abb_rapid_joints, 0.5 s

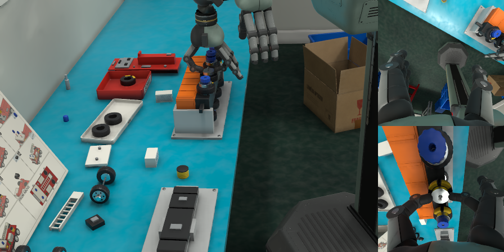R joints 115 15 -115 111 -64 15 27, 457 -38 135, 1 0 -100, -93 38 -1, 29, tips 0 -25 128, 23 78 145, 0 21 130, -23 88 141. L joints -27 137 50 124 -74 39 -109, 421 243 318, 0 0 -100, 0 -100 0, 126, tips 0 76 145, 23 -74 147, 0 -74 147, -23 -74 147. Torso joints 688. Base. Camera 826 1428 808, -17 -86 -49, -97 24 -7
T_ROB_R: MoveAbsJ [114.6,14.9,-115.4,111.3,-64.1,15.0,26.8], vmax, fine, tool0;
T_ROB_R: g_MoveTo 28.6;
T_ROB_R: Set_thumb [0.0,-24.8,128.4];
T_ROB_R: Set_index [23.0,77.8,144.9];
T_ROB_R: Set_middle [0.0,21.5,129.5];
T_ROB_R: Set_ring [-23.0,88.3,140.5];
T_ROB_L: MoveAbsJ [-27.4,136.8,50.3,124.1,-73.6,39.3,-109.0], vmax, fine, tool0;
T_ROB_L: g_MoveTo 126.1;
T_ROB_L: Set_thumb [0.0,75.7,144.9];
T_ROB_L: Set_index [23.0,-74.1,146.5];
T_ROB_L: Set_middle [0.0,-74.1,146.5];
T_ROB_L: Set_ring [-23.0,-74.1,146.5];
Set_torso [688.4];
Set_base [0.0,0.0,0.0];

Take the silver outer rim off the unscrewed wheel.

T_ROB_R: MoveAbsJ [115.1,15.0,-115.0,111.2,-64.4,15.6,26.8], vmax, fine, tool0;
T_ROB_R: g_MoveTo 13.5;
T_ROB_R: Set_thumb [0.0,-16.6,125.3];
T_ROB_R: Set_index [23.0,77.6,144.9];
T_ROB_R: Set_middle [0.0,8.9,124.3];
T_ROB_R: Set_ring [-23.0,88.8,140.4];
Set_base [0.1,0.0,0.0];
